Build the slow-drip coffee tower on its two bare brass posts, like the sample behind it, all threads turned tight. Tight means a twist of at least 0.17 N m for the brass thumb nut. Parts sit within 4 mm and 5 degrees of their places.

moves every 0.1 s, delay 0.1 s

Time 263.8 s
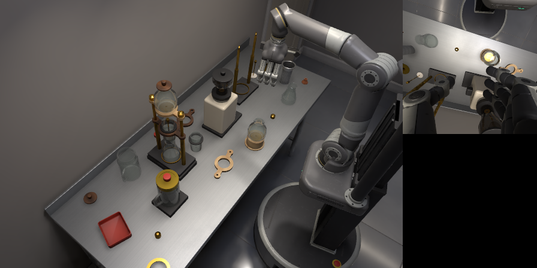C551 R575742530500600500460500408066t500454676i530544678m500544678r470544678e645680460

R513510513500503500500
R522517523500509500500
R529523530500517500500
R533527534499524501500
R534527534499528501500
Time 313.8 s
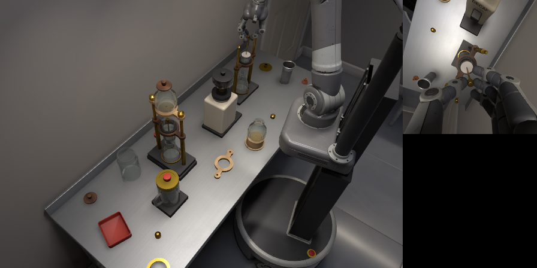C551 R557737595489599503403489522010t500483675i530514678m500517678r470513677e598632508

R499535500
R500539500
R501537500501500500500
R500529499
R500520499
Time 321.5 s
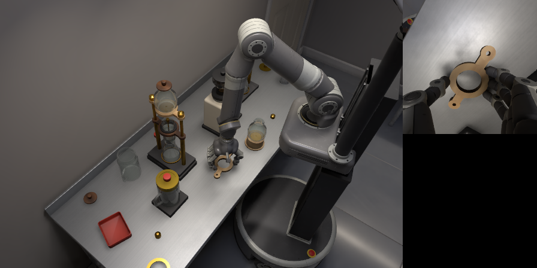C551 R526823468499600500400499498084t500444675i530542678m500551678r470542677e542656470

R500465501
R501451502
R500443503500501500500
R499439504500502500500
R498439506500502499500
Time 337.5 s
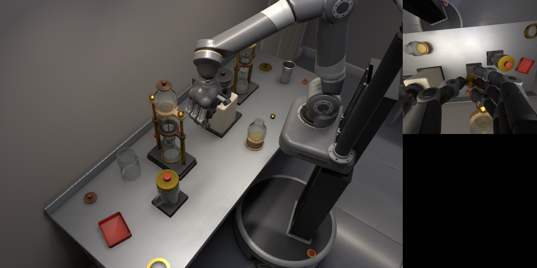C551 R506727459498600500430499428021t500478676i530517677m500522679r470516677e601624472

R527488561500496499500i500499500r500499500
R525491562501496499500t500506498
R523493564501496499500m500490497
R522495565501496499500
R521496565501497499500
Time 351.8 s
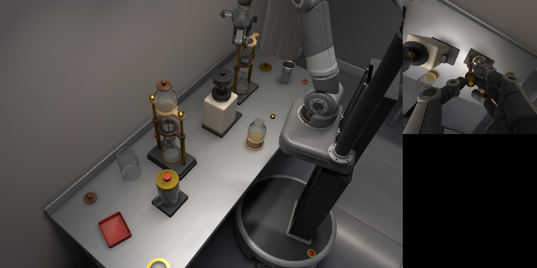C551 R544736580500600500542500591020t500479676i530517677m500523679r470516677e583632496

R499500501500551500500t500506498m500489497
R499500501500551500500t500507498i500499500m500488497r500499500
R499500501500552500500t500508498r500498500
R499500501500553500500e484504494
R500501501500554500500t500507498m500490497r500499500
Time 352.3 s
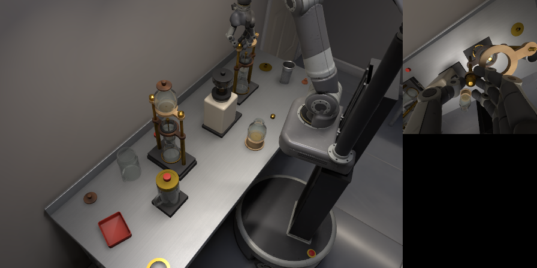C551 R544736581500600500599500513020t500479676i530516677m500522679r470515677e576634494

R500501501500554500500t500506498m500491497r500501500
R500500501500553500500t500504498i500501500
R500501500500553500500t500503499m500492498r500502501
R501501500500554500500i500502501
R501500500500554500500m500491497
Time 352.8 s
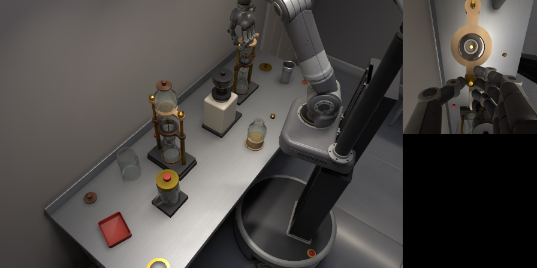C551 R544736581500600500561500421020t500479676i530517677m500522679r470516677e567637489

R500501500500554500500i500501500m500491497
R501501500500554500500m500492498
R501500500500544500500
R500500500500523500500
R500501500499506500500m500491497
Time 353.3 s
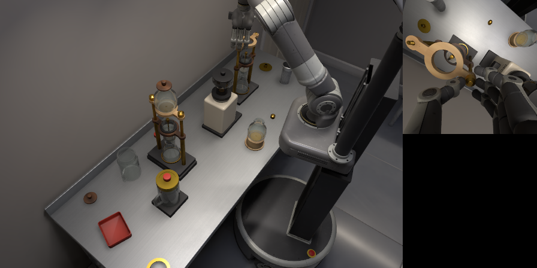C551 R544736581500600501483500402020t500478676i530517677m500522679r470516678e555644485

hold
hold
Rt500503499m500495499
R500500500t500501500m500499500e494505498
R500499499t500499500i500501500m500501500r500501500e492507496
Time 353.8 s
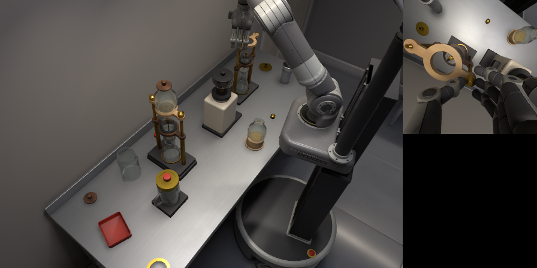C551 R544736581500600500482500402021t500478676i530517677m500522679r470516678e554645485

R499498498500496500500t500497500i500503500m500503500r500503500e496503496
R500498498500477500500t500496500i500505500m500504500r500505500e509492500
R501499499500457500500t500494499i500507500m500506499r500509500
R501499500500448500500t500494499i500507501r500508500
R500499501500446500500t500496499m500502499r500506500
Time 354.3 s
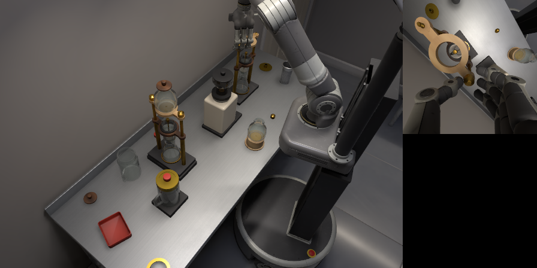C551 R544735580500600500538500407033t500472676i530524677m500528679r470524678e561641487

R500500501500447500500t500498500
R500500500500447500500
R501499500500446500500i500501500
R501499500500446501500t500501500
R500500500500447501500
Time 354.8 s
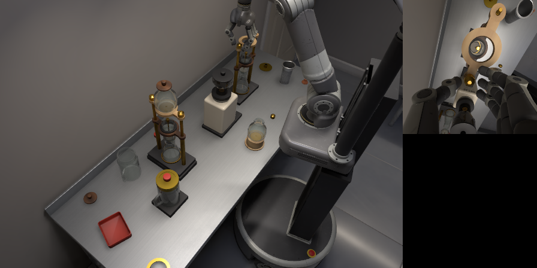C551 R544735581500600500599500486035t500470676i530527678m500528678r470527678e573635492

R500500500500447500500
R499500501500448500500
R499500501500448501500
R500500500500449501500
R501500499500449500500
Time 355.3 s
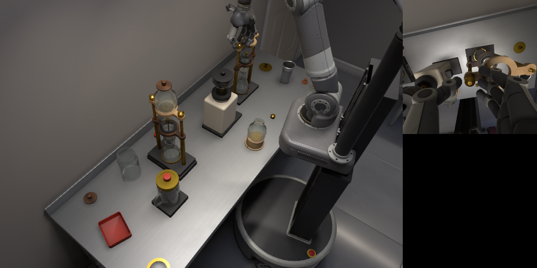C551 R544735581500600500564500577034t500470676i530527678m500528678r470527678e580632495

R500500500500449500500
R499500500500450500500
R500500500500449500500
R500500500500449500500
R500500500500450500500
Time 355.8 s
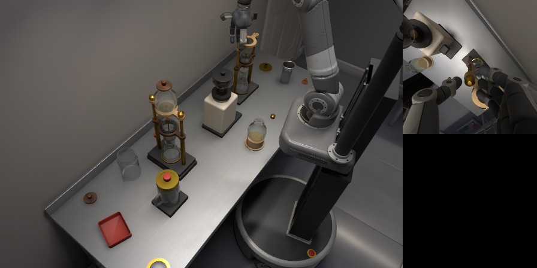C551 R544735581500600500470500596034t500470676i530527678m500528678r470527678e585631498

R500500500500450500500
R500500499500451500500
R500499499500452500500
R500499500500451500500
R500500500499451500500
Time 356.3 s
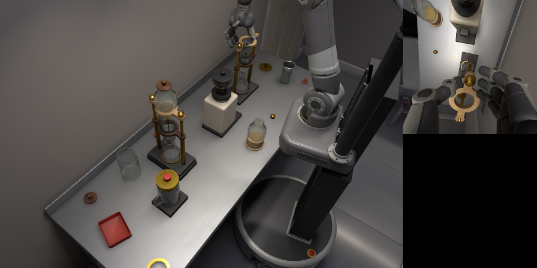C551 R544735581500600500405500531034t500470676i530527678m500528678r470527678e588631500

R500500500500451500500
R500500500500451500500
R500500499500452500500
R500500500500454500500
R500500500500456500500
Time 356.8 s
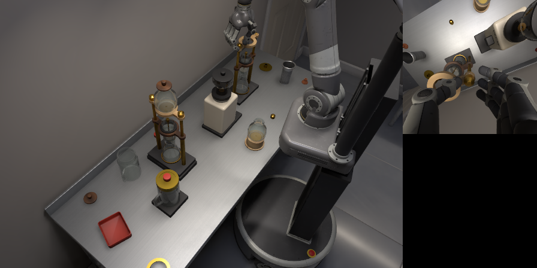C551 R544735581500600500419500442034t500470676i530527678m500528678r470527678e591630501

R500500500500456500500
R500500500500453500500
R500500500500457500500
R501500500500475500500
R500500500500492500500
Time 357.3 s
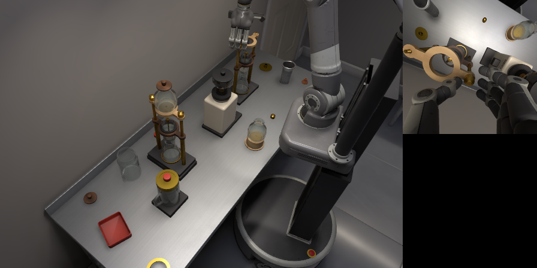C551 R544735581500600500480500402034t500470676i530527678m500528678r470527678e593630503

hold
hold
hold
R500502500t500505500i500495500m500494500r500496500
R500503500
R500502500t500505500r500496500
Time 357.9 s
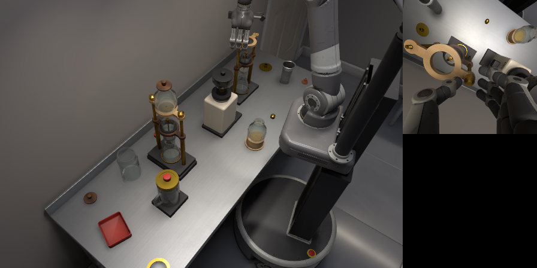C551 R544736581500600500481500402030t500472676i530525678m500526678r470525678e593630503

R500501500t500505500i500495500m500494499r500496500
Rt500505500i500495500m500495500r500496500
R500500501t500499500r500496500
Rt500503499i500500499m500499500r500500499
R500500501500503500500t500508497i500498499m500495498r500498499
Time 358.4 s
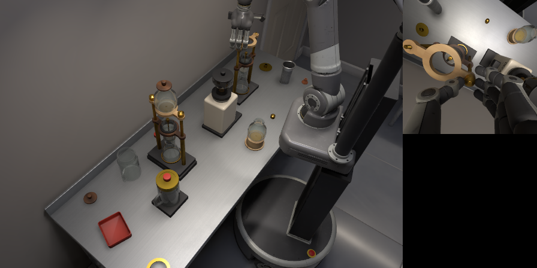C551 R544736581500600500481500402022t500476676i530519678m500521679r470520678e593631503

R501500501500521500500t500514495i500496498m500492497r500496498
R501500500500540500500t500515494i500495498m500491496r500495498
R501500499500548500500t500514495i500495498m500489496r500495499
R500500499500549500500m500488496
R500500498500549500500t500512496i500498500
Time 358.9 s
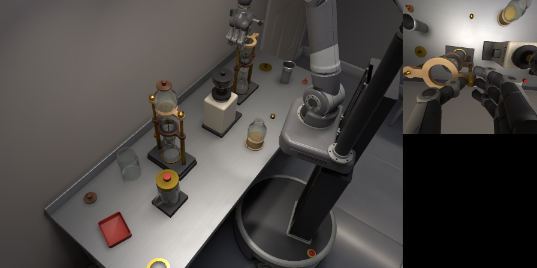C551 R544736581500600500428500430019t500480675i530514675m500522678r470515676e591631502

R500500498500549500500m500487496
R499500498500548500500
R499500498500549500500t500511496
R499500498500549500500t500510496m500488496
R498500498500549500500t500510497
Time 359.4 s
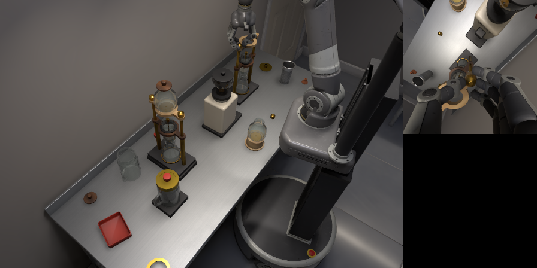C551 R545736581500600500402500518019t500480675i530513675m500522678r470514676e589631500

R498500498500549500500t500509497i500501501m500488497r500501501
R498500498499548500500
R498500499499548500500t500508497m500489497
R498500499500549500500
R498500499500549500500t500507498i500501500r500501500
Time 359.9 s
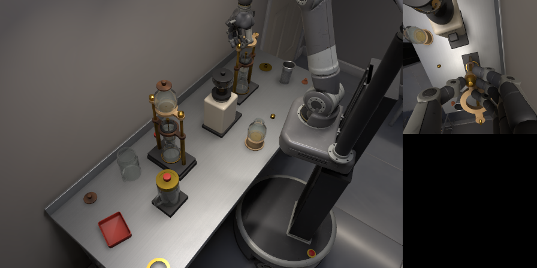C551 R545736581500600500457500590020t500479675i530514676m500522679r470515677e586631498

R498500499500549500500t500506498m500490497
R497500500500550500500m500491497
R498500500500551500500t500506498i500501500m500490497r500501500
R498500500500552500500
R498500500500552500500m500489497
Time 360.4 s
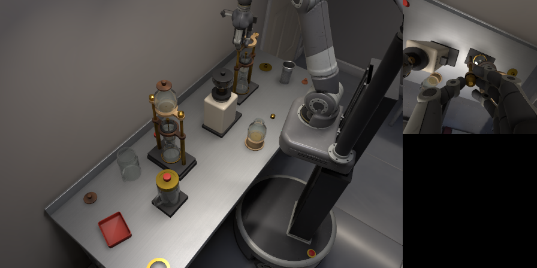C551 R544736580500600500551500586020t500479675i530515676m500523679r470516677e581632496

R498500501500551500500
R498501501500551500500
R499500501500553500500
R499500501500554500500
R499501501500554500500
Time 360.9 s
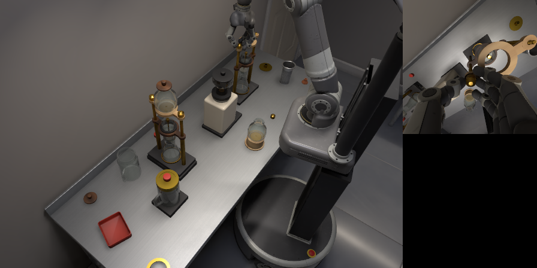C551 R544736581500600500600500503020t500479675i530515676m500523679r470516677e575634493

R500500501500553500500
R500500501500554500500e479509491
R500501501500554499500
R500501500500553499500
R501500500500553500500
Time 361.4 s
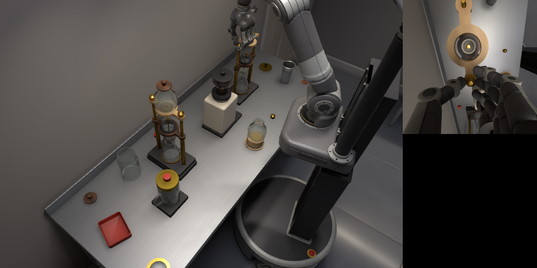C551 R544736581500600500553500415020t500479675i530515676m500523679r470516677e564639489

R501500500500554500500
R500501500500545500500
R500500500500524500500
hold
hold
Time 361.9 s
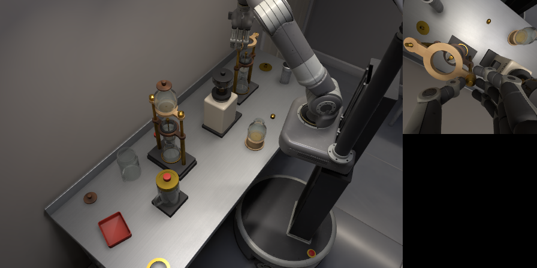C551 R544736581500600500482500402020t500479676i530515676m500522679r470516677e555645486

Rt500506498i500499500m500491497r500499500
Rt500502499i500499500m500496499r500499500e496503499
R500499498t500499500i500501500m500501500r500501500
R500497497500497500500t500498500i500503500m500502500r500503500e497502496
R500498498500479500500t500497500i500504500m500504500r500504500
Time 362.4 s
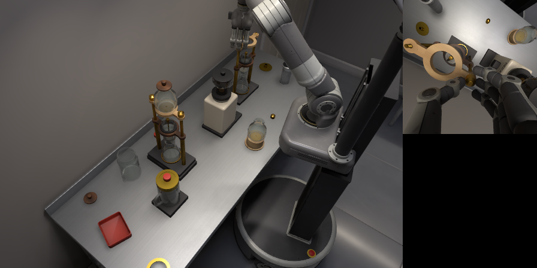C551 R544736581500600500483500401023t500477676i530515676m500523679r470516677e554646485

R500499499500459500500t500497499i500505500m500505500r500505500
R501499500500451500500t500495500i500508501m500505500r500507501
R501500501500451500500t500495499i500508501m500503499r500507501
R500500500500451500500t500497500i500507501m500501499r500506501
R500499500500450500500
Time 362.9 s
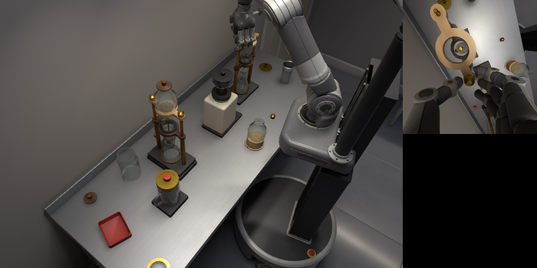C551 R544736581500600500559500419034t500471676i530524677m500528678r470525677e566638489

R500499500500450500500
R500500501500451500500
R500500501500451501500
R500500500500454501500
R501500500500472500500
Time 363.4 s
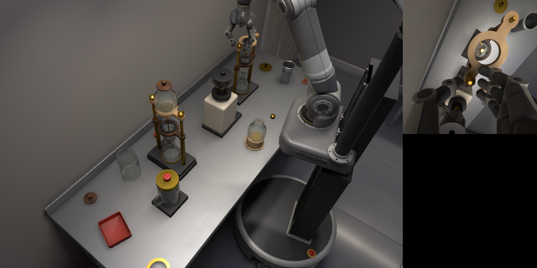C551 R544735581500600500600500502034t500471676i530527678m500528678r470527678e575634493

R500500500500491500500
hold
hold
hold
hold
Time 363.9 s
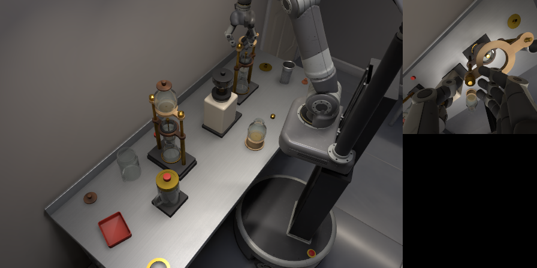C551 R544735581500600500598500519034t500471676i530527678m500528678r470527678e576634493

hold
R501502500t500504500i500496500m500495500r500496500
R502503500
Rt500504500m500495500r500496500
Rt500504500i500496500m500495500r500496500
R499500499t500504500i500496500m500495500r500496500
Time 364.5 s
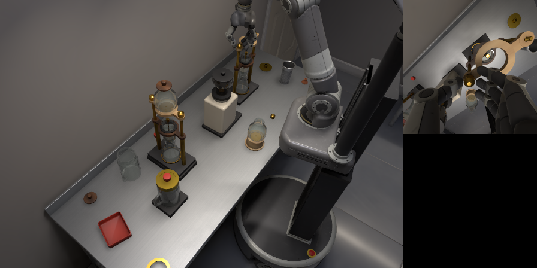C551 R545736581500600500598500518026t500474676i530523678m500523678r470523678e575634493

Rt500499500r500496500
Rt500502499i500501500m500499499r500501500
R499500500500503500500t500507497i500499499m500496498r500498499
R499500500500516500500t500513495i500496498m500493497r500496498
R499500500500531500500t500514495i500494498m500491497r500494498
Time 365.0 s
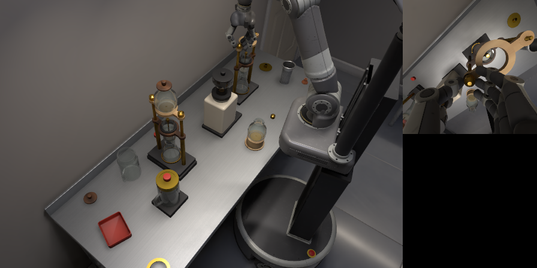C551 R544736581500600500599500513021t500477675i530520677m500521678r470520677e575634493

R500500500500537500500
R501500501500538500500m500489497
R501500501500538500500i500498500r500498500
R501500500500535500500
R501500500500521500500
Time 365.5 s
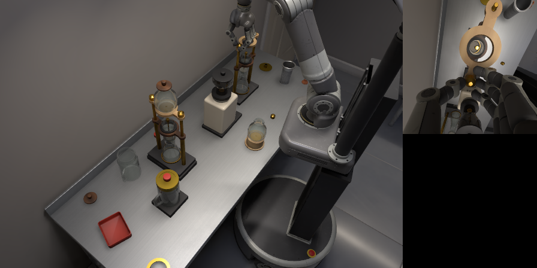C551 R544737581500600500584500445020t500479674i530515676m500522678r470514676e568637490

R501500500500507500500i500499500m500488497r500499500
hold
hold
Rt500516494i500497499m500485495r500497499
R500500501t500517494i500496499m500484495r500496499
Rt500518494
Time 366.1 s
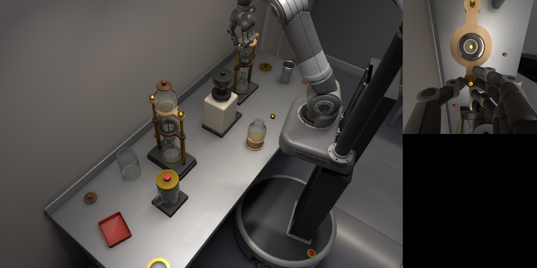C551 R544737581500600500576500435019t500480674i530513675m500522678r470512675e567638490

R500500501t500517493i500497499m500482494r500497499
R500500501t500517493m500481494r500498499
R500500501t500517493i500498499m500480493r500498499
hold
hold
R501500501500519500500
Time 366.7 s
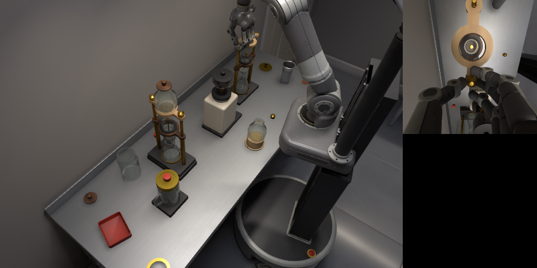C551 R544736581500600500576500435019t500482675i530508674m500524679r470508674e567638490

R502500502500539500500
R502501502501545500500
R502500501501546500500
R503500501500546500500m500477492
R503501501500543500500
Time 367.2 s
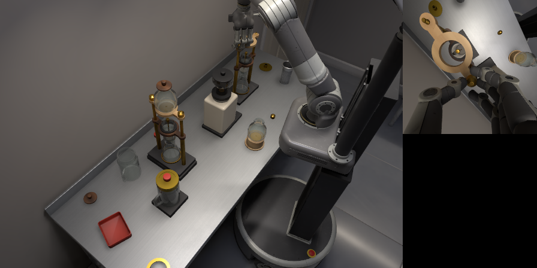C551 R545736582500600500506500400018t500483674i530508674m500524679r470508674e556644487

R501501500500527500500
hold
hold
Rt500513495i500499500m500476492r500499500
R500500500500500500500
hold
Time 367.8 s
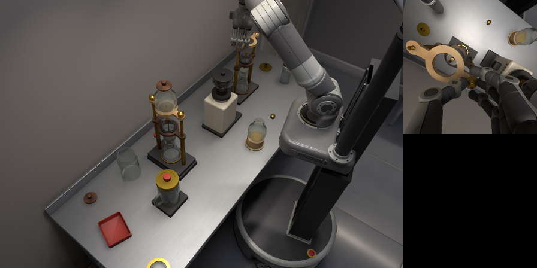C551 R545736582500600500483500401017t500484674i530508674m500525679r470508674e553647486

hold
Rm500475491
Rt500511496m500479493
Rt500505498m500491497
Rt500499500i500501500m500501500r500501500
Rt500498500i500502500m500502500r500502500
R499501500t500497500i500504500m500503500r500504500
Rt500496500i500505501m500503500r500505501
Rt500487501i500515503m500508499r500516503
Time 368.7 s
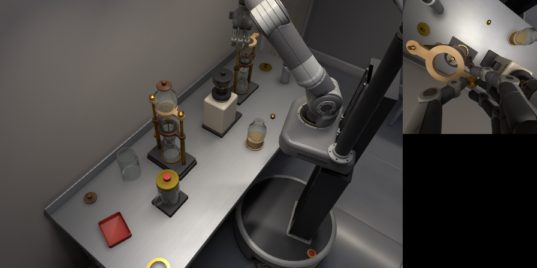C551 R545736582500600500483500401023t500481674i530510674m500528680r470510674e552647486

Rt500486501i500517503m500506499r500517503
Rt500489501i500515503m500501499r500515503
Ri500509502m500498499r500509502
Ri500505501r500505501
hold
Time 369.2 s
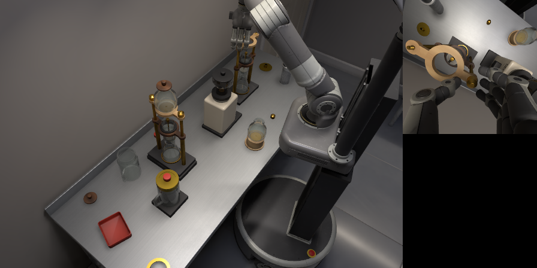C551 R545736582500600500483500401040t500468675i530528678m500532678r470528678e552647486

Rr500502500
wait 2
R499494500t500497500i500503500m500502500r500503500e496503498
R498487500500501500500e492507496
R499480500i500503500e492506496
R500477500e494505497
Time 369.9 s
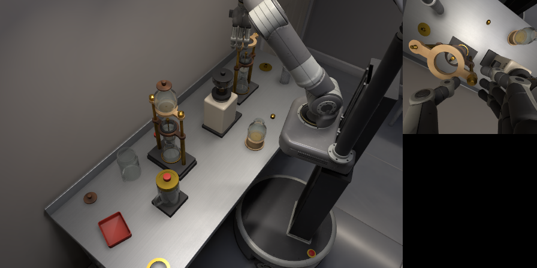C551 R545732582500600500482500402044t500465676i530532678m500533678r470533678e550649484

R500482500e495504498
R500490500e496504499
R500495500e497502500
hold
hold
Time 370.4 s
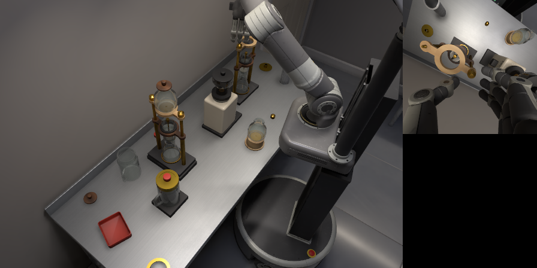C551 R545725582500600500482500402045t500465676i530533678m500533678r470533678e548650483

hold
B499500500
B491500500
B476500500
B461500500
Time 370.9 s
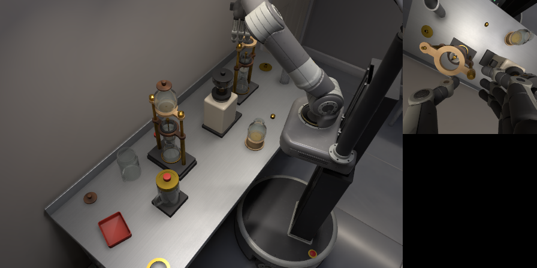C551 R548726580501600500482500402045t500465676i530533678m500533678r470533678e553650482

B452500500
B451500499
B457500499
B469500500
B485500500
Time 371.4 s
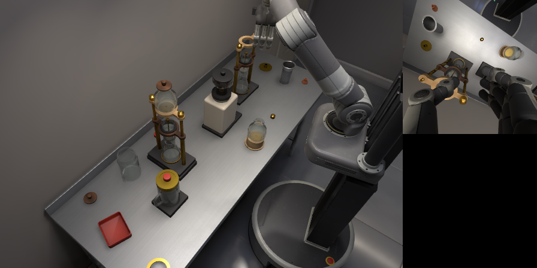C551 R572725570500600500482500402045t500465676i530533678m500533678r470533678e574650472

hold
hold
hold
hold
hold
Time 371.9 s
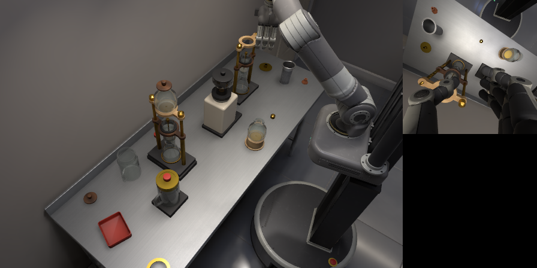C551 R572725570500600500482500402045t500465676i530533678m500533678r470533678e575650472

hold
hold
hold
R503509497500499500500e493507497
R505520494500497500500e486513495
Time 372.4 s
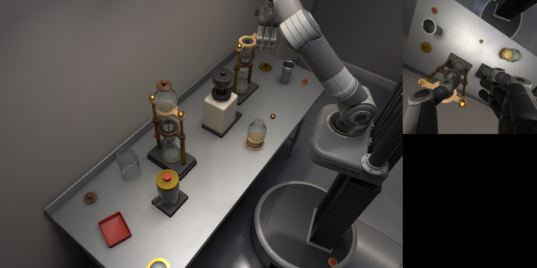C551 R572727570500600500482500402045t500465676i530533678m500533678r470533678e574651471

R508532491500489500500e490508493
R512540489500480500500
R514542488500473500500
R513541487501469500500
R512540486501467500500e517485502
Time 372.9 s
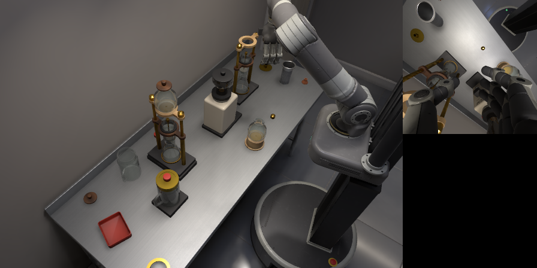C551 R578748564500600500523500403045t500465676i530533678m500533678r470533678e573651469

R512538487500467500500e519484506
R513537488500467500500
R512538487501467500500
R512539486501467500500
R513539486500467500500
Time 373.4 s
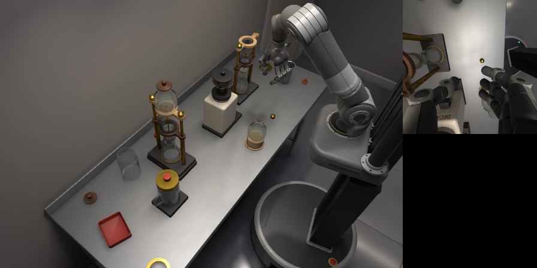C551 R585770556500600500577500437045t500465676i530533678m500533678r470533678e581645475

R513538487500467500500
R512539487501467500500
R511539487501467500500
R511540488500468500500
R511543489500473500500
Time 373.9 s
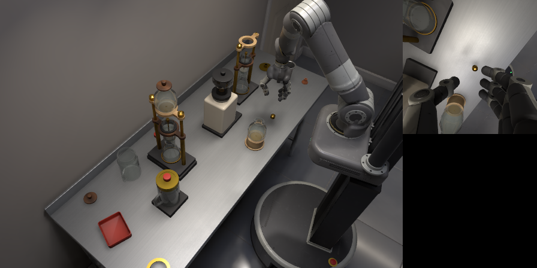C551 R592793549500600500600500496045t500465676i530533678m500533678r470533678e585646488

R511544490500479500500
R508536492500488500500
R504525496
R501514498500499501500
R500507499
